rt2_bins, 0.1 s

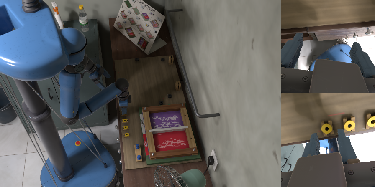R 303 -239 68, 0 0 -100, -50 -87 0, 37. L 320 -24 107, 40 -40 -82, -71 -70 -1, 94. Base. Camera -273 -1168 1547, 38 51 -77, 80 -60 0

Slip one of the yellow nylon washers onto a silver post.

0 128 129 123 128 128 128 154 128 128 128 128 128 128 0 128 128 128
